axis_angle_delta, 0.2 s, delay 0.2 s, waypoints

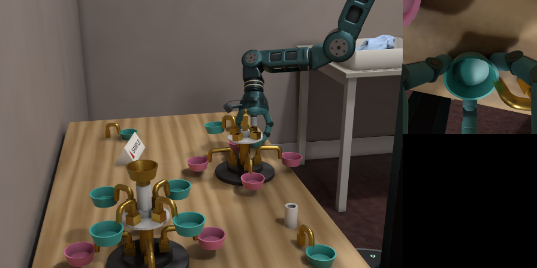R 422 -90 19, -1 0 -100, -23 -97 0, 48, tips 0 -30 152, 29 17 152, -28 16 152. Base. Camera 814 1415 598, -14 -93 -34, -99 16 -2

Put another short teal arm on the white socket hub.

position: 0.0 0.0 1.5; rotation: -0.21 -0.98 -0.03 0.5; gripper: 3.3; thumb: 0.0 1.5 -0.5; index: -1.9 -1.2 -0.9; middle: 2.0 -1.1 -0.8
base: 0.0 0.0 0.0
